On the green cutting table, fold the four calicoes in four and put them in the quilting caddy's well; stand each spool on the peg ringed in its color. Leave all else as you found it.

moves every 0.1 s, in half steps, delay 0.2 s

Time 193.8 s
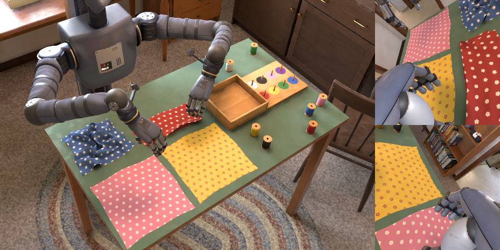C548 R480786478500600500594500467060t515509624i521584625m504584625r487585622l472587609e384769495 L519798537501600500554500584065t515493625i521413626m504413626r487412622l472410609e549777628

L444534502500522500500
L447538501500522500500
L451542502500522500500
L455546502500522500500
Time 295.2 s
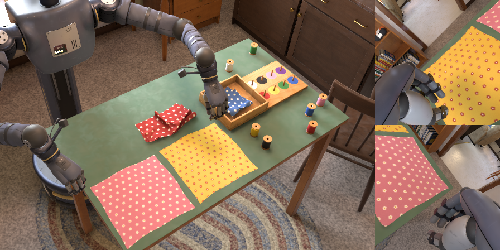C548 R421797443500600500587500451012t515533624i521560626m504560626r487561621l472563610e333778486 L533794521501600499456501590012t515467625i521440625m504440625r487439621l472437609e506770619

R535518514500504500500 L428514444499508502500
R539520516 L429516442500508500500
R539522516500502500500 L431518442500506500500
R537524515500504500500 L428522444500506500500
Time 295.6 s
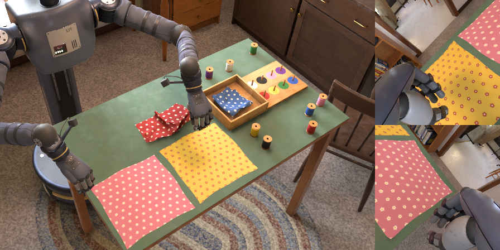C548 R428799446500600500586500449012t515533624i521560626m504560626r487561621l472563610e337780486 L518796509500600499461501592012t515467625i521440625m504440625r487439621l472437609e504771609

R533526514 L428526446500508500500
R530532512498504499500 L430530446500508500500
R530536512 L433534448500506500500
R526538511500502500500 L435540448500506500500e470508452
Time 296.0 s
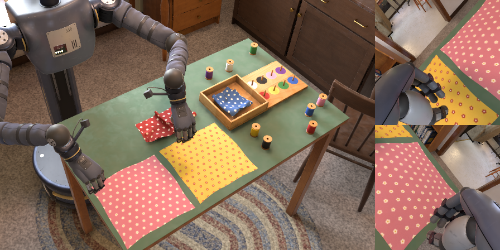C548 R435804449500600500585500448012t515533624i521560626m504560626r487561621l472563610e343782487 L503800497500600499465501594012t515467625i521440625m504440625r487439621l472437609e499774598

R522538510500504500500 L438546451499506502500e469510455
R516542508 L446550460499506502500e471514462
R514544507 L458554469500506500500
R509542503500502500500 L471552480
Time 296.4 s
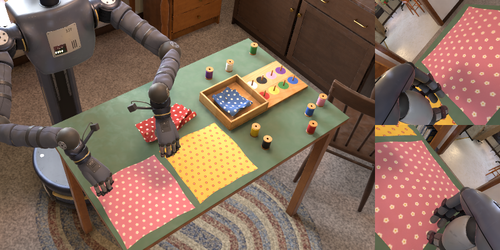C548 R440810451500600500584500446012t515533624i521560626m504560626r487561621l472563610e347785489 L490807487500600500469500595012t515467625i521440625m504440625r487439621l472437609e493776588

R506536502e499506504 L481546487
R501528503 L489538494
R499520502 L497528497
R500512500 L498516499
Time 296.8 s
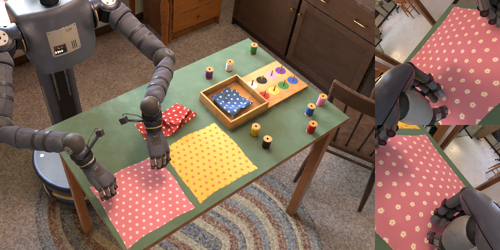C548 R443819452500600500583500444012t515533624i521560626m504560626r487561621l472563610e348788490 L482817481500600500472500596012t515467625i521440625m504440625r487439621l472437609e488781583

hold
L500502500
hold
hold
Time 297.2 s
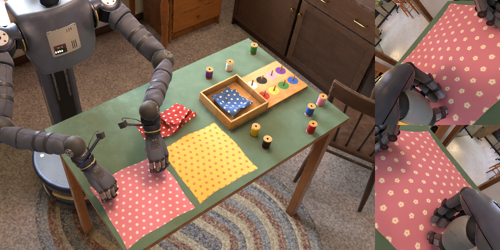C548 R443822452500600500583500444012t515533624i521560626m504560626r487561621l472563610e348789491 L481822480500600500472500596012t515467625i521440625m504440625r487439621l472437609e487782583

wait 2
R500504500 L500504500
L500506500
R500506500
L499504502
R499504502 L499504502
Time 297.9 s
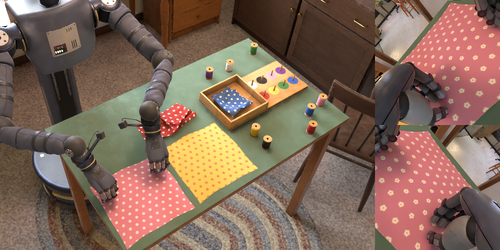C548 R443823452500600500583500444012t515533624i521560626m504560626r487561621l472563610e348789491 L481823480500600500472500596012t515467625i521440625m504440625r487439621l472437609e487782583

R497504503 L499504502
R492506504 L494504504
R487506508 L485504507
R479504512 L477504511
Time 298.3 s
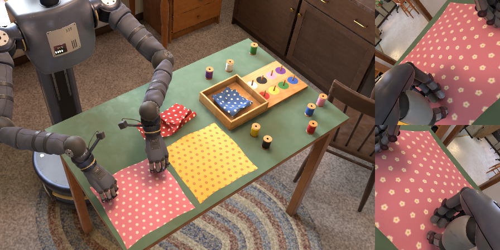C548 R443823452500600500583500444012t515533624i521560626m504560626r487561621l472563610e348789491 L481823480500600500472500596012t515467625i521440625m504440625r487439621l472437609e487783583

R471504516 L473504516
R469506517 L471504517
R469506517 L471506517
R469506517m500501499 L469508517t500501499
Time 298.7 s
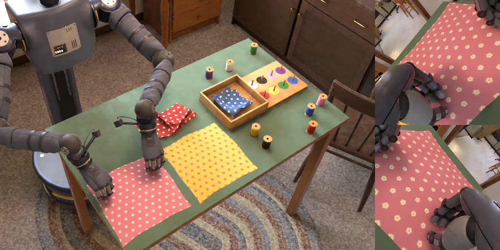C548 R438823455500600500583500444012t515533624i521560626m504560626r487561621l472563610e343790491 L476823483500600499472501596011t515466625i521440625m504440625r487439621l472437609e487784585

R469506517 L469508517
R469508517 L468508519
R471508517 L471508517
R471508516m500500501 L471508516
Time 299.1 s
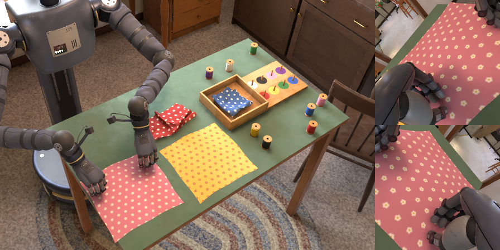C548 R432823459500600500583499444012t515534624i521560626m504561625r487561621l472563610e336792491 L470823486500600499472501596011t515466624i521440625m504440625r487439621l472437609e487786587

R476508513t499499501 L476510513t501499500i500501500r500506500l500506500
R482508511 L482510511t501494499i500503499m500501500
R487508506m500499500 L489510507t501491497i500505498m500502499
Lt501492498
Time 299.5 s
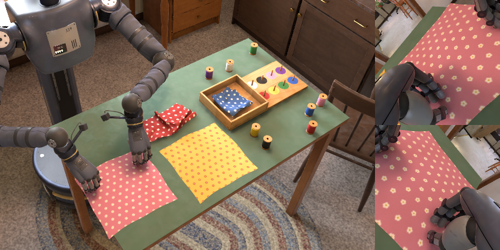C548 R427823462501600500583499444011t515535624i521560626m504561625r487561621l472563610e329792492 L464823489500600499472501596011t515466624i521441625m504440625r487442622l472440609e487788588

Rt500496501 Lt500497499i500502500m500501500r500501500
L500506500t499508503i500495502m500497502r500494500l500494500
Rt500495500i500500499 Li500494502r500494500
Li500493502m500496502 B497500500
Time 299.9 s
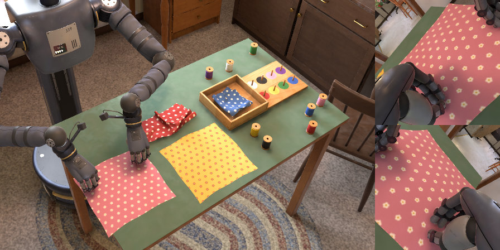C548 R425823462500600500583500444010t515536624i521560626m504560625r487561621l472563610e328792492 L463824490500600499472501596000t516458622i521445624m504442624r487445622l472443609e487788588

B486500500
Rt500496501i500500501 Lt500505501i500495501 B471500500
R496506507500500500500t501500500r500495500l500495500 Li501497501m500498501 B457500500
Rt501506498i500498499m500498499 Lt500503501 B447500500
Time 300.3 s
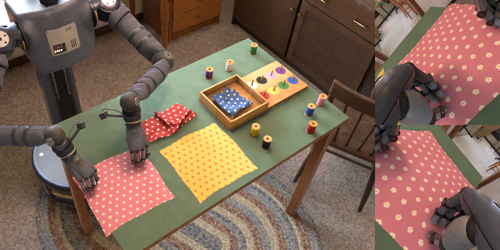C548 R424824464500600500583500444011t515534623i521560625m504560625r487561621l472563610e327792494 L462823492500600499472501596012t515465624i521438626m504439626r487439622l472437609e486788590

Rt501512497i500495498m500496499r500495500l500495500 Li501500501 B441500500
Rt500508498i500496499m500497499 Lt501500500i500501500 B440500500
Rt499494502i500502501m500503501r500505500l500505500 Lt500499500 B444500500
Ri500504502 Li500501499m500501499 B452500500
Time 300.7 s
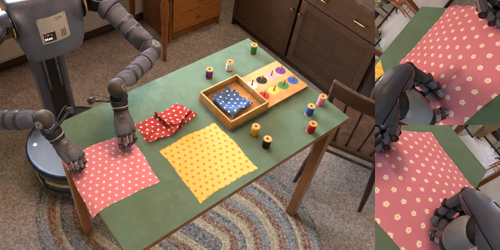C548 R411824481501600500583499444004t516539622i521558624m504558624r487556621l472558610e314792511 L449823509500600499472501596015t515468625i521437626m504438626r487439622l472437609e473788607

Li500501499 B464500501
Ri500501500m500501500 Li500501499m500501499 B479500500
Li500501500m500501500
Lt501502500
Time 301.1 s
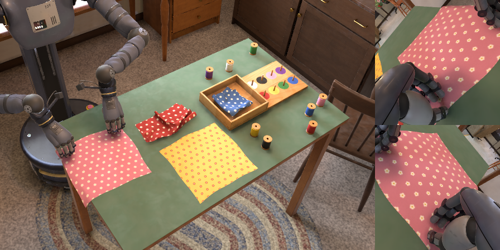C548 R398823499501600499583499444012t515534624i521561626m504561625r487561621l472563610e303793527 L436823527500600499472501596012t515466624i521439625m504439625r487439622l472437609e460788623

Lt501503500
hold
hold
R503496497i500501500 L504498495t501502500i500499500m500499500
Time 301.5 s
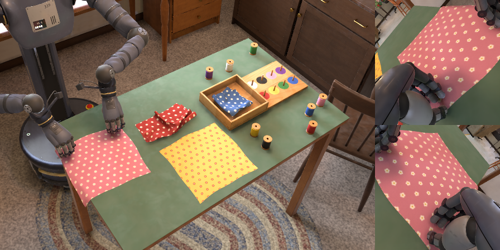C548 R398823499500600500583500444012t515533624i521560625m504561625r487561621l472563610e302792529 L436823527500600499472501596011t515466624i521440625m504440625r487439622l472437609e459788624

R504488493 L505490491
R510482489 L512482485
R513482486r500498500l500498500 L515480480r500501500l501501500
R519484481i500499500r500500501l500500499 L520484473t500496500i500502500m500501500r500503500l500504500
R520492477 L523494470t500499500i500501500r501500500l501500500
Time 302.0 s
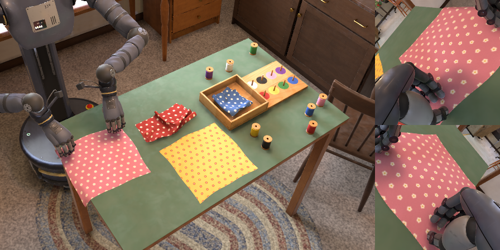C548 R398822499500600500583500444013t515533624i521561625m504561625r487561621l472563610e303791528 L437822526500600500472500596014t515468624i521440625m504439625r487439622l472437609e459787623

R522498474r500501500l500501500 L526500469t500496499i500502499r500499500l500499500
R524506474 L524504468t499501500i500499500
R522514478 L522512472
R517520481 L521520476
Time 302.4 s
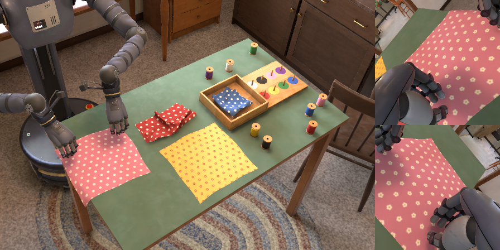C548 R402818494500600500583500444012t515533624i521560625m504561625r487561622l472563609e308790527 L441818521500600500472500596010t516466624i521441625m504440625r488440622l473438609e458784619

R511522487 L515522482
R507520492 L508520488
L502514494
L501508496
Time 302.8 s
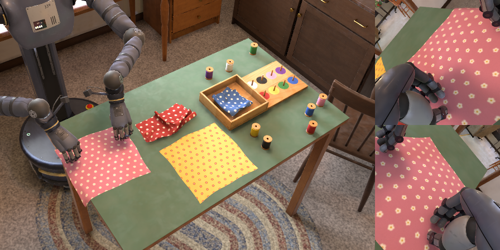C548 R406821491500600500583500444012t515533624i521560625m504561625r487561622l472563609e312790527 L445821516500600500472500596012t515467624i521440625m504440625r487439622l472437609e456783616

hold
R501504496
L501504496502500501500
hold
hold
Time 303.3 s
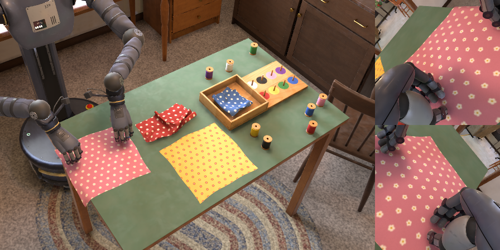C548 R406822491500600500583500444012t515533624i521560625m504561625r487561622l472563609e313790527 L445822516500600500472500596012t515467624i521440625m504440625r487439622l472437609e455784616

R504504495
hold
R503504497
hold
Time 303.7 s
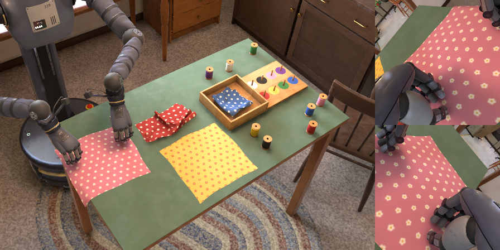C548 R406822491500600500583500444012t515533624i521560625m504561625r487561622l472563609e313790527 L445822516500600500472500596012t515467624i521440625m504440625r487439622l472437609e455784616

hold
R501504496
R501506496 L503506497
hold
R503506497 L501508496
R503506497
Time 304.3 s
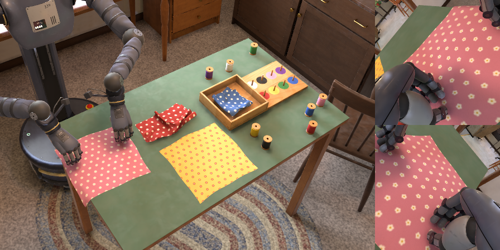C548 R406823490500600500583500444012t515533624i521560625m504561625r487561622l472563609e313790527 L445823516500600500472500596012t515467624i521440625m504440625r487439622l472437609e455784616

hold
R500506500 L501506498
R499506502 L497508503
R494506506 L493508508
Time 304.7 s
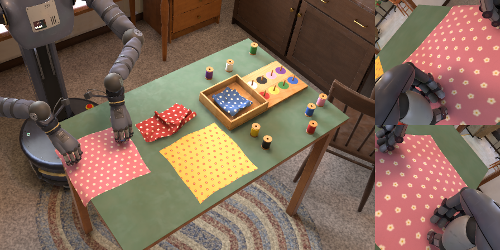C548 R406823490500600500583500444012t515533624i521560625m504561625r487561622l472563609e313791527 L445823516500600500472500596012t515467624i521440625m504440625r487439622l472437609e455784616

R490504509 L490510511
R487506514 L488512515
R483506518 L482512521m500499500
R482506521 L479512524
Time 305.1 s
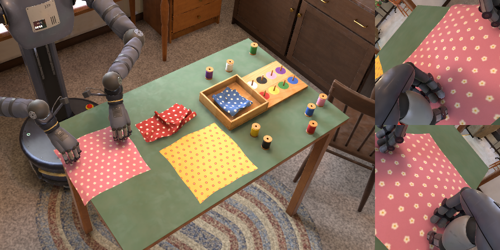C548 R404823493500600500583499444012t515533624i521560625m504561625r487561622l472563609e311791528 L443823518500600500472500596012t515467624i521440625m504440625r487439622l472437609e456785617

R482506521 L478512526
R480506523 L478512526r500503500l500502500
R480508523 L478512528t501496500i500502500m500501500r500505500l500505500
R480508523 L476512528t501492498i500504499m500502499
